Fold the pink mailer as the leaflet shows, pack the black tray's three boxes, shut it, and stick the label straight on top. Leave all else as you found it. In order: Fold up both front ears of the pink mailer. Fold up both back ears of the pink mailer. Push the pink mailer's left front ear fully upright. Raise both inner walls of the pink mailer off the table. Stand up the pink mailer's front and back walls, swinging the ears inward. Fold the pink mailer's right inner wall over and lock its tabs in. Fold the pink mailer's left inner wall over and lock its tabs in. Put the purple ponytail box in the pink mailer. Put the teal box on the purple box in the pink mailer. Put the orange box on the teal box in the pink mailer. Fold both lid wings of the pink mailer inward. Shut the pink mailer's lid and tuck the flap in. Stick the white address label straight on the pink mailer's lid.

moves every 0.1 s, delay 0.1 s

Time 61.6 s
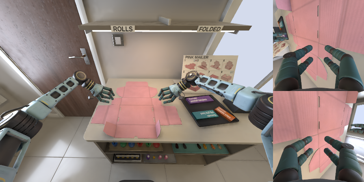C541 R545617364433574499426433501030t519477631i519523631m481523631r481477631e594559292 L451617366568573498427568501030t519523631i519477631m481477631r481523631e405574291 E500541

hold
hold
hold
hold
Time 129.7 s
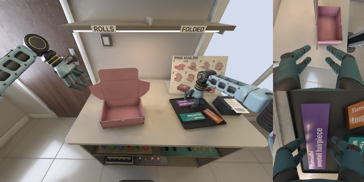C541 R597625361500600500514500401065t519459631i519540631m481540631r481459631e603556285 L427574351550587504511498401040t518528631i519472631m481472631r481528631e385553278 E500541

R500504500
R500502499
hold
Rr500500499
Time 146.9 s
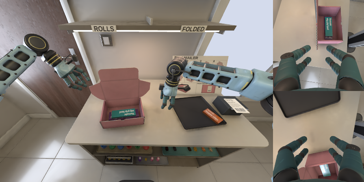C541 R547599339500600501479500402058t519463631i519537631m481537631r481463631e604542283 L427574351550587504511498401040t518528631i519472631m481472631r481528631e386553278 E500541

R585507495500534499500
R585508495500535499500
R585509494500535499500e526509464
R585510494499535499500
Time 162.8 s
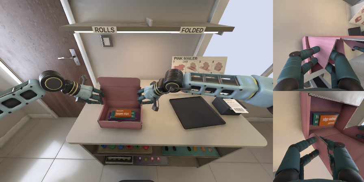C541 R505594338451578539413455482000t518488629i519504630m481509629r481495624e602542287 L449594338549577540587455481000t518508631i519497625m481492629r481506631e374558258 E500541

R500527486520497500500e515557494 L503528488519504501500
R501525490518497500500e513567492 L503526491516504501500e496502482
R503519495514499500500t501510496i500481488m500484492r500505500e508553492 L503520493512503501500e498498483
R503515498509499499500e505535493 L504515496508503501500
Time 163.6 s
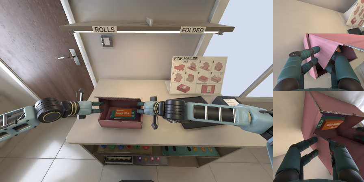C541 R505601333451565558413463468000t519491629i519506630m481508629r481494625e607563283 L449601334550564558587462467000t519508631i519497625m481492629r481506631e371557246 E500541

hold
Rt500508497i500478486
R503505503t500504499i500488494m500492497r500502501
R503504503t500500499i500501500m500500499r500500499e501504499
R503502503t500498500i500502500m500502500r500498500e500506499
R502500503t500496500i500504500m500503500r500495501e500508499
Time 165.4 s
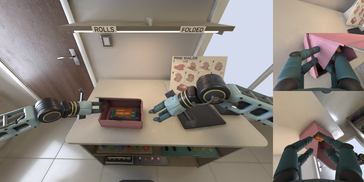C541 R521581313448584517444482419027t518478631i519522631m481522631r481478631e615557272 L449601333550565558587463467000t519508631i519497625m481492629r481506631e371557245 E500541

R482447513516439475500e447467560
R472450514515438476500e438460556
R463457513515437479500
R456466511514437481500
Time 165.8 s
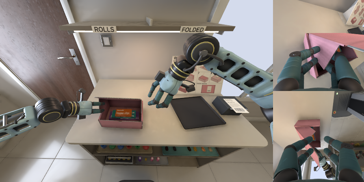C541 R514565317466594503508506400027t518478631i519522631m481522631r481478631e597546290 L449601333550565558587463467000t519509631i519497625m481492629r481506631e371557245 E500541

R449475509512437483500e424464530
R443485506511436485500e423460519
R438493504510436486500e421461510
R435500503509435487500e419464501
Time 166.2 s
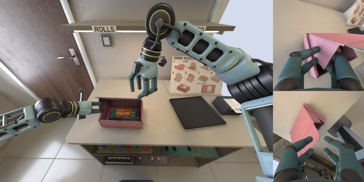C541 R497559320485599496573508432027t518478631i519522631m481522631r481478631e572534299 L449601333550565558587463467000t519509632i519497625m481492629r481506631e371557245 E500541

R438513502508440489500e424477497
R447531502507449491500e436494498
R462540497506463494500
R478537489504478497500
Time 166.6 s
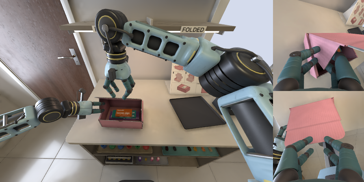C541 R479566320499600498599500486027t518478631i519522631m481522631r481478631e551529299 L450601333550565558586463467000t519509632i519497625m481492629r481506631e372557245 E500541

R491530483504490499500
R497525482507497500500
R499525483516499500500
R500528486529500499500
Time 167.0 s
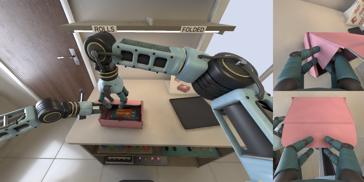C541 R476575315501600507600500495026t518479630i519522631m481522631r481478631e551531299 L450602333550565557587463467000t518509632i519497625m481491629r481506631e371557245 E500541

R501526488533500498500t500498501
R501519492526500499500
R501511496
Rt500498501
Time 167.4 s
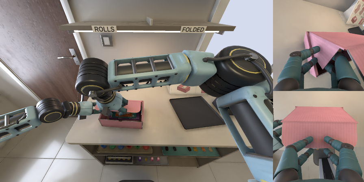C541 R476581313502593536600500495026t519479631i519522631m481522631r481478631e551527297 L450602333550565557586463466000t518509632i519497626m481491629r481506631e372557246 E500541

Rt500497501
hold
R501502500500500500500t500497501i500501501
hold
Lt500486494i500510496m500513494r500485492
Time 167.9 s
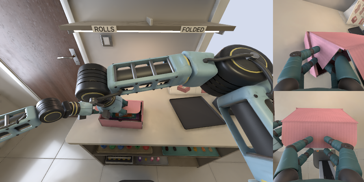C541 R476582313502593538600500495026t519479631i519521631m481522631r481478631e551527297 L450602333550565557587463466000t518509632i519497626m481491629r481506631e371557246 E500541

Rt500497501 Lt500495498i500503499m500504498r500495498
Lt500501500i500499500m500499500r500501500
Rt500497501 Lt500503500i500497501m500497500r500503500
Ri500502500 Lt500505500i500495501m500495500r500505500
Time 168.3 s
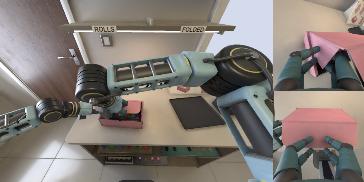C541 R476582313502593538600500495028t519478631i519522631m481522631r481478631e551527297 L450603333550566556586462467000t518511632i519496625m481489630r481508632e372557246 E500541

Lt500518499i500477504m500481501r500520499
Ri500501500 Lt500531497i500461504m500471501r500530499
Ri500499500 Lt500532497i500471504m500478501r500525500
Rt500497501 Lt500525496i500485501m500488500
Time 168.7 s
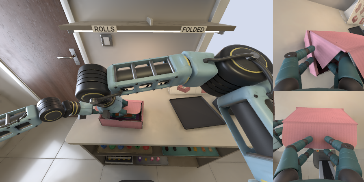C541 R476582313502593538600500495028t519479631i519523631m481522631r481478631e551527297 L450603333550566556586462467046t518532631i519470630m481469631r481529632e372557246 E500541

Lt501515497r500506500
Lt501507498
Rt500495502m500499500 Lt500502499
Rt500494502 L501497496t500499500
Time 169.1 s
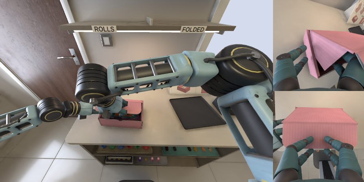C541 R476581313501593538600500495025t519480631i519522631m481523631r481478631e551527297 L450603333550566556586462467071t519549628i519462631m481462631r481538631e372557246 E500541

L499497486498503498500t500497501
Rt500493502 L497497472496506496500t500495501
Rm500499500 L493497454493511493500t500495502
Rm500499500 L487497445490513491500t500496501
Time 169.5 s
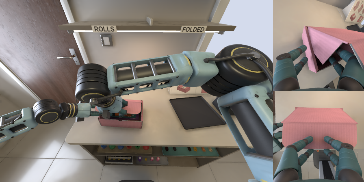C541 R476581312501593538600501495028t519477632i519522631m481522631r481478631e551527297 L448603326556566550583458464064t519542630i519462631m481462631r481538631e371555239 E500541

R502503500 L469493462486513492500t500497501
Rt500498500 L451490491482511495500t500497501
L447486528480512500500
Rt499500499 L455484555480514504500
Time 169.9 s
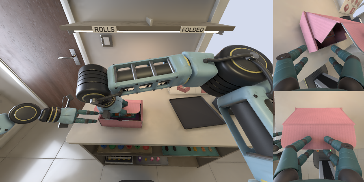C541 R476582313502593538600500495031t519475632i519522631m481521631r481478631e551527298 L435601320565570531576447462060t519539631i519462631m481462631r481538631e371553234 E500541

Rt499500500 L471486573482515506500
Rt499501500m500501500r500499500 L486489582485514505500
Rt500501500 L502494584488512503500
Rt500502500 L515498582491510502500
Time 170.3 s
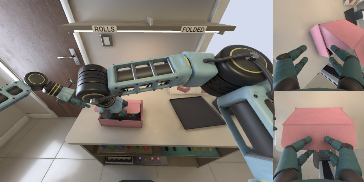C541 R476582313502593538600500495030t518475631i519522631m481522631r481478631e552527297 L428597344565576506571443460060t519538631i519462631m481462631r481538631e378559265 E500541

L536502571494508501500
Rt500502500m500501501 L554506557496507500500
Rt500503500 L571509536499504499500
Rr500499501 L580511519500502499500e539505528
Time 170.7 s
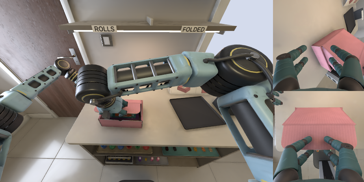C541 R476582312502593538600500495029t519476632i519522631m481522631r481478631e551527297 L442599364566575496567439457060t519538631i519462631m481462631r481538631e398561289 E500541

Rm500501500 L585511504501501499500e526505516
Rt500502499 L586511495
L586512487501500500500
L581511482
